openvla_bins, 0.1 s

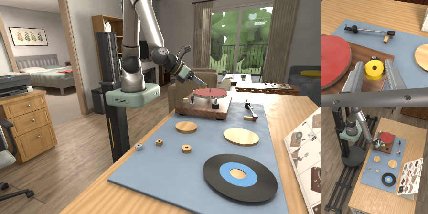R 186 -102 772, 84 50 20, 2 34 -94, 36. Base. Camera 343, -4 -94 -33

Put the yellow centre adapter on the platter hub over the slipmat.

137 122 145 128 118 124 2 128 128 128
